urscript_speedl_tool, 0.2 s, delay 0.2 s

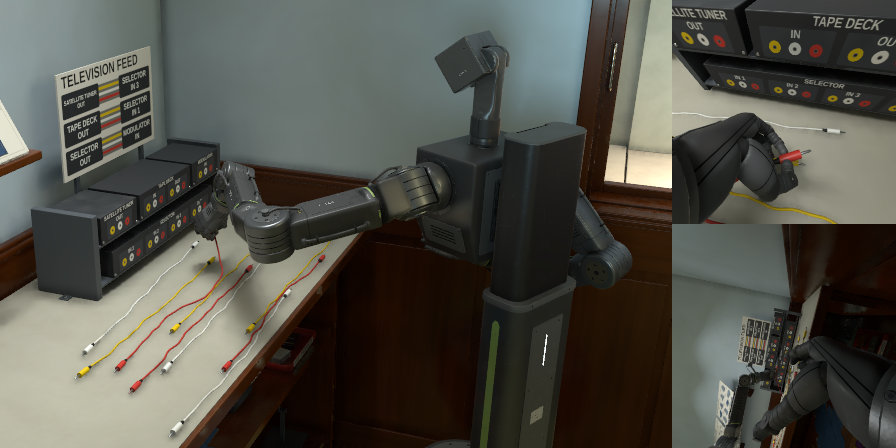R 295 829 2113, -65 -50 -57, -72 18 67, 81, tips 13 -11 103, 18 89 104, 4 90 105, -10 90 102, -23 87 86. L -274 807 2025, 15 80 58, 90 -36 25, 2, tips 14 -28 90, 16 -47 92, 5 -37 57, -8 -34 50, -18 -34 45. Base. Camera 892, 1 36 93, 100 -3 0

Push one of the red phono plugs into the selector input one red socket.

speedl(in_tool([0.000, 0.000, 0.000, 0.00, 0.00, 0.00]), a=5) # right
rq_move(0) # right
set_thumb([0.000, 0.000, 0.000]) # right
set_index([0.000, 0.000, 0.000]) # right
set_middle([0.000, 0.000, 0.000]) # right
set_ring([0.000, 0.000, 0.000]) # right
set_little([0.000, 0.000, 0.000]) # right
speedl(in_tool([-0.002, -0.074, -0.056, -0.07, 0.26, -0.64]), a=5) # left
rq_move(254) # left
set_thumb([0.000, 0.000, 0.000]) # left
set_index([0.000, 0.000, 0.000]) # left
set_middle([0.000, 0.000, 0.000]) # left
set_ring([0.000, 0.000, 0.000]) # left
set_little([0.000, 0.000, 0.000]) # left
set_base([0.000, 0.000, 0.00])
